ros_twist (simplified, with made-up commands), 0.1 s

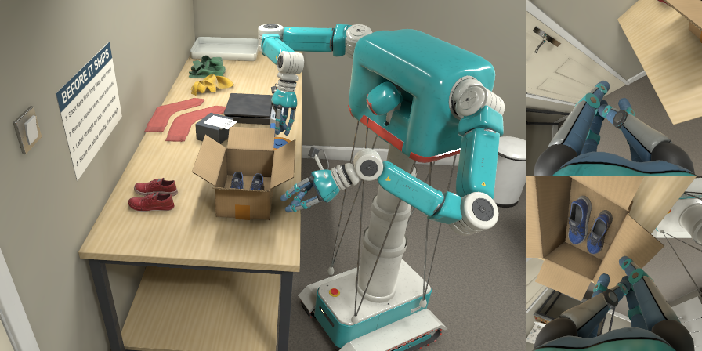R 415 -150 237, 22 15 -97, -65 76 -3, 0, tips 0 19 114, 18 0 131, 0 24 131, -18 0 130. L 589 244 257, 79 -35 -51, -36 -93 8, 0, tips 0 -19 114, 18 0 131, 0 -23 131, -18 0 130. Base. Camera 1095 1098 997, -37 -74 -56, -90 44 1

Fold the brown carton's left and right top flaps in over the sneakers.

right_twist: {linear: {x: 0.091, y: -0.104, z: -0.004}, angular: {x: -0.04, y: -0.63, z: 0.95}}
right_gripper: {position: 0.000}
right_thumb: {thumb_x: 0.000, thumb_y: 0.000, thumb_z: 0.000}
right_index: {index_x: 0.000, index_y: 0.000, index_z: 0.000}
right_middle: {middle_x: 0.000, middle_y: 0.000, middle_z: 0.000}
right_ring: {ring_x: 0.000, ring_y: 0.000, ring_z: 0.000}
left_twist: {linear: {x: 0.036, y: -0.097, z: -0.020}, angular: {x: -0.34, y: 0.25, z: -0.32}}
left_gripper: {position: 0.000}
left_thumb: {thumb_x: 0.000, thumb_y: 0.000, thumb_z: 0.000}
left_index: {index_x: 0.000, index_y: 0.000, index_z: 0.000}
left_middle: {middle_x: 0.000, middle_y: 0.000, middle_z: 0.000}
left_ring: {ring_x: 0.000, ring_y: 0.000, ring_z: 0.000}
cmd_vel: {linear: {x: 0.000, y: 0.000}, angular: {z: 0.00}}
